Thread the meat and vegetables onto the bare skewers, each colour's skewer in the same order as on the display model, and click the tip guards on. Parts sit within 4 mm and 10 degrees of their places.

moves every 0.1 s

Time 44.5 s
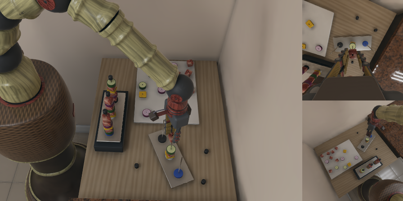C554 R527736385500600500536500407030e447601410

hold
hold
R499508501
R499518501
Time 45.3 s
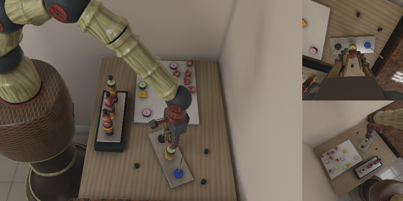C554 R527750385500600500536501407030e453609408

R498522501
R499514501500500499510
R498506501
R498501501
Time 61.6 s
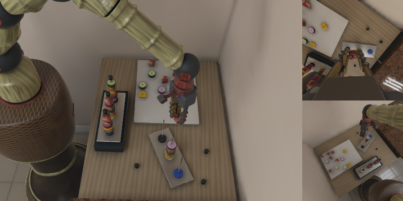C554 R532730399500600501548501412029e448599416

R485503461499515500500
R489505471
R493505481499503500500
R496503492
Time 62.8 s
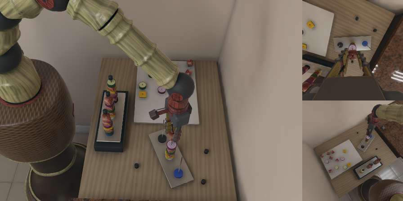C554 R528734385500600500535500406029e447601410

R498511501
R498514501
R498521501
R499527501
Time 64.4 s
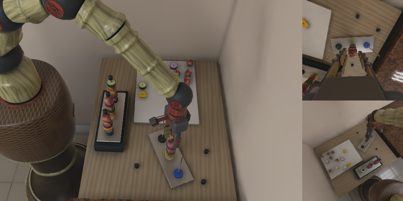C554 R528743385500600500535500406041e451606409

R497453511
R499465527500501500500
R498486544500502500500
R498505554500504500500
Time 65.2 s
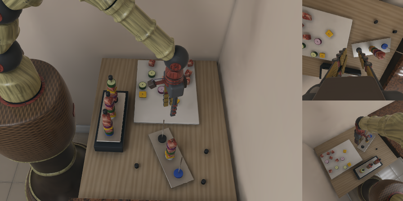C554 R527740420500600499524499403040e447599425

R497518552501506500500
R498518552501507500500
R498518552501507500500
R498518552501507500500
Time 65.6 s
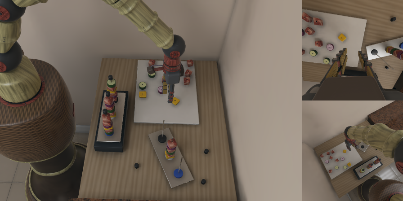C554 R526748442500600499514499401041e451603436

R497518552501507500500
R497518552501507499500
R497518551501506499500
R498518551501506500500
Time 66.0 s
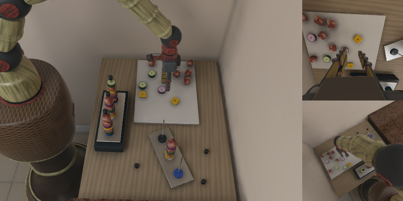C554 R525756464500600499505499400040e454609447

R498518550501506500500
R498517547501504500500
R498515541501502499500
R499513529
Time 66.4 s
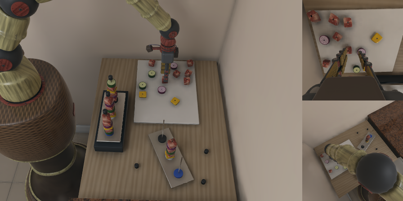C554 R525764484500600499499499400041e457616459

R499509518
R499504507
R499500501
R499498498501500500500
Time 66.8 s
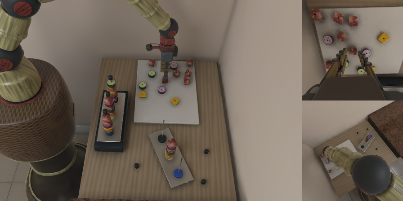C554 R525766487500600499499499400041e458618462

hold
R499500499
R499506499500498500500
R499513498500497500500
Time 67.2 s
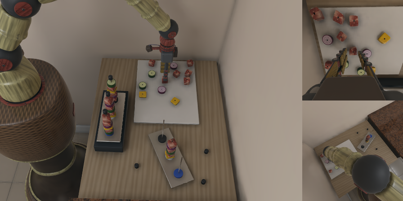C554 R525768487500600500501500400040e459619462

R500514498
R500511498500499500487
R499506499
R499502499
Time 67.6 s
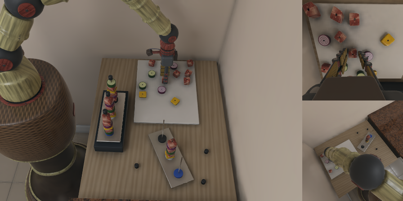C554 R525773487500600499503499400041e461623463

R499499499
hold
hold
hold
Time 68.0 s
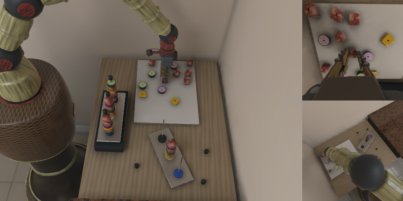C554 R525773487500600499503499400030e461623463

hold
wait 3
R499498497
hold
hold
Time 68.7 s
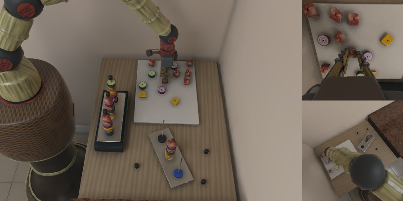C554 R525773486500600500503500400030e461623462

hold
R499487494
R498475487
R498464476
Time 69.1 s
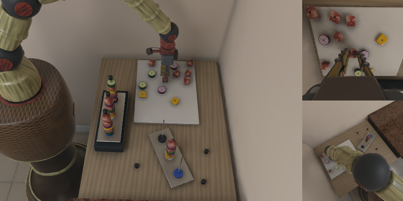C554 R525767483500600500503500400030e459619461

R496460467
R497458462500497500500
R497459461500494500500
R497460461500493500500
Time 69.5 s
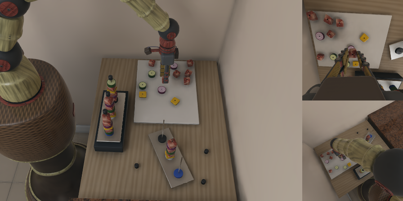C554 R524750468501600500508500400030e452607451

R497460460500493501500
R497462458499492501500
R497465456499492501500
R496470453499492500500
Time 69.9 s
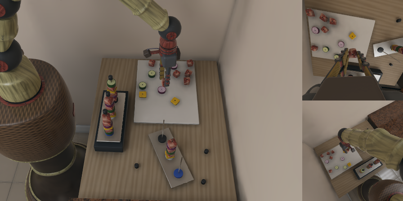C554 R523736450500600501519501402030e444597441

R496474450499493500500
R495481447499493500500
R496488445499493501500
R496494444499492501500
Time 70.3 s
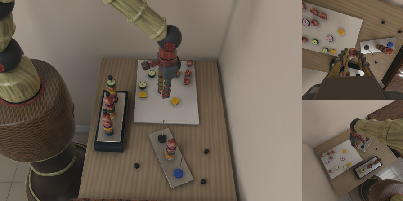C554 R521729429500600500529500404030e439593431

R496499445499493500500
R496501449499495500500
R495502455499497500500
R497502466
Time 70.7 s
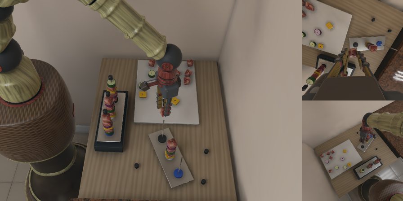C554 R520730408500600501535500406030e439593422

R498503478
R499501490
hold
hold
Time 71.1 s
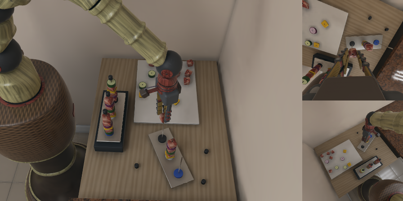C554 R520731404500600500535500406030e440594420

hold
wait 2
R499499501
hold
hold
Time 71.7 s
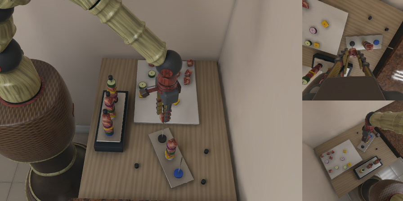C554 R520731404500600500535500406030e440594420

R498498501
hold
hold
R499499500
R499500500
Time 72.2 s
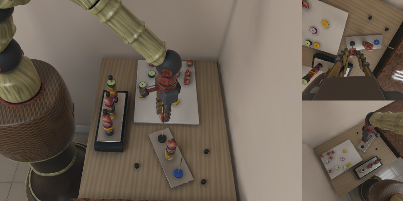C554 R520731405500600500535500406030e440594420

R499501501
R499502501
R498503501
R498503500
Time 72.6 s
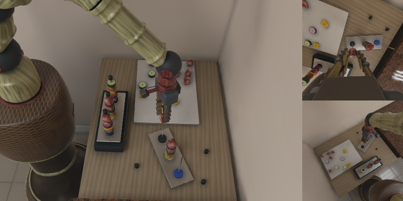C554 R520732405500600500535500406030e440594420

R499503500
R499503500
R499502500
hold
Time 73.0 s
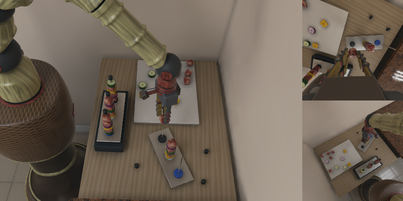C554 R520734405500600500535500406030e441595420

hold
hold
R498510500
R498523500
R499535500
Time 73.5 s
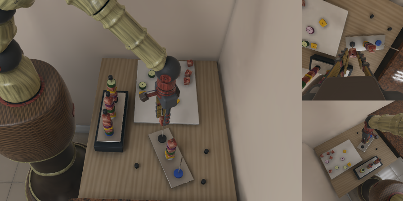C554 R520739405500600500535500406030e444598419

R499539500
R498541500
R498540500
R498539500
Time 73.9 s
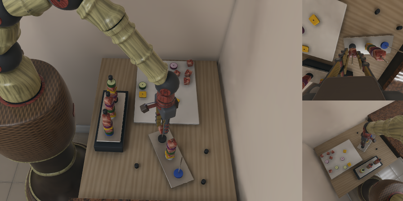C554 R520756405500600500535500406030e452607417

R498536500
R498528500
R499519500500500500510
R499508500
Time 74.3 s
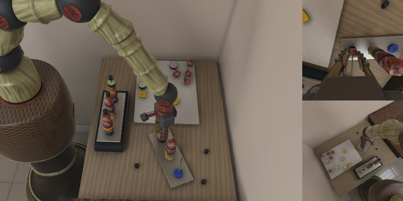C554 R519769405500600500535500406030e458615416

hold
hold
hold
hold
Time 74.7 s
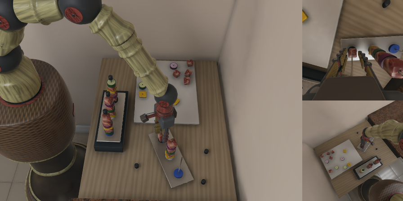C554 R519770404500600500535500406040e458615416

hold
hold
R498485501
R498470501
R499454501
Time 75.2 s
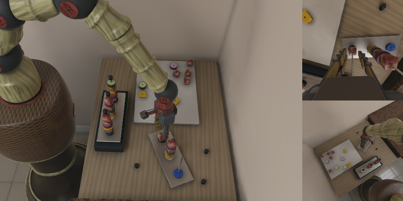C554 R519763405500600500535500406040e455612417

R499447501
R499442501
R499442503500500500511
R500443510
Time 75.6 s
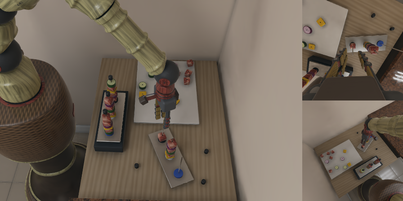C554 R519739405501600500535499406040e445599419

R500449519
R500472534
R499498547
R500518553
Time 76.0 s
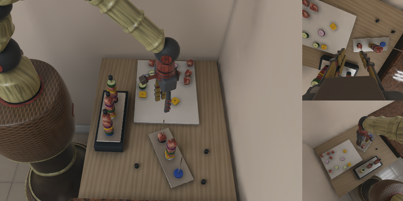C554 R520731420500600499535499406051e439593426

R501525551
R500530549
R499530548
R499531547
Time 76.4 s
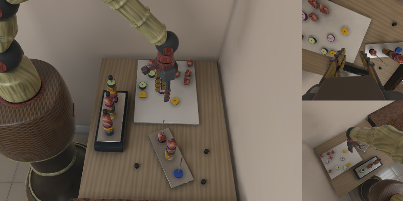C554 R520744441500600499535499406051e445598435

R499530547
R500531547
R500531546
R500530542
